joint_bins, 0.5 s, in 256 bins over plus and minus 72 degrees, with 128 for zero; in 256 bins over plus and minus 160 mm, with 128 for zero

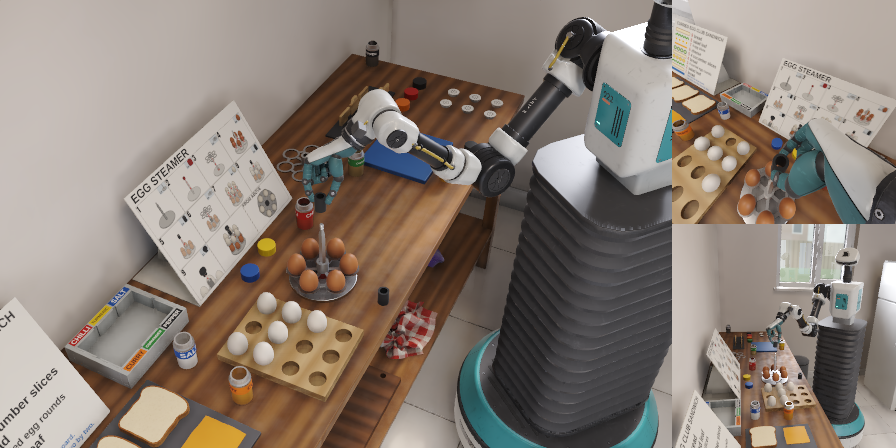R joints 40 -4 95 -9 -88 44, 633 -203 242, 26 35 -90, 80 -60 0, 10, tips 16 28 124, 16 62 125, 7 45 62, -10 43 56, -22 41 51. Torso joints 325. Base. Camera 1059 950 1268, -28 -69 -67, -92 38 -1

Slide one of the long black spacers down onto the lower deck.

125 126 126 126 133 128 0 128 128 128 128 128 128 128 128 128 128 128 128 128 128 128 128 128 128 128
